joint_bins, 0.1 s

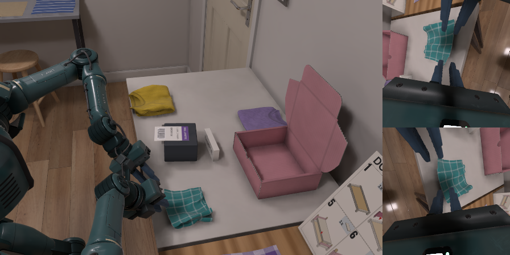R joints 102 37 -108 123 -128 56 4, 475 -48 64, 57 32 -76, 80 1 60, 16. L joints 96 38 -102 125 50 -61 4, 464 41 64, 58 -33 -75, -80 -1 -61, 16. Torso joints 254. Base. Camera 384 -684 830, 20 76 -61, 97 -23 3

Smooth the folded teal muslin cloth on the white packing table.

130 127 127 120 140 123 120 37 130 125 128 119 139 132 121 38 128 128 128 128
